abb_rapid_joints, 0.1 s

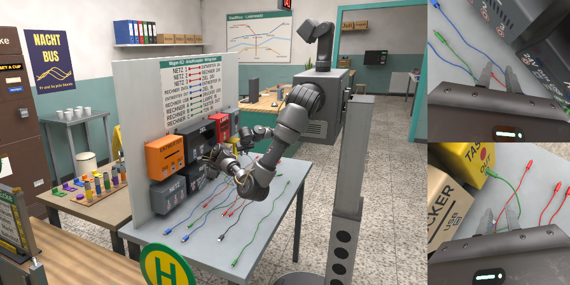R joints 26 24 -45 94 -5 -104 89, 543 -307 950, 28 -53 -80, -77 -62 15, 28. L joints 20 19 -36 101 -10 -92 80, 550 222 954, 45 23 -86, 55 -83 6, 28. Torso joints 935. Base. Camera -155 1329 1622, 47 -83 -32, -87 -48 -3
T_ROB_R: MoveAbsJ [26.4,24.4,-45.0,93.7,-4.9,-103.7,89.1], vmax, fine, tool0;
T_ROB_R: g_MoveTo 28.1;
T_ROB_L: MoveAbsJ [19.8,18.7,-36.0,100.8,-10.3,-92.0,79.6], vmax, fine, tool0;
T_ROB_L: g_MoveTo 28.4;
Set_torso [935.4];
Set_base [0.0,0.0,0.0];

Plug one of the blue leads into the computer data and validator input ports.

T_ROB_R: MoveAbsJ [28.5,22.5,-47.4,91.3,-2.7,-104.8,94.2], vmax, fine, tool0;
T_ROB_L: MoveAbsJ [20.1,22.7,-35.1,99.7,-7.5,-92.9,82.5], vmax, fine, tool0;
Set_base [-0.1,0.0,0.0];
